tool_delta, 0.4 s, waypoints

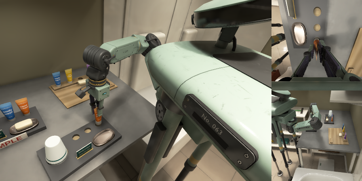R -97 461 458, 0 100 0, -72 0 69, 14. Base. Camera 1408, 8 58 81, 99 -14 0

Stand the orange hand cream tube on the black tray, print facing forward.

R498501513501503500496
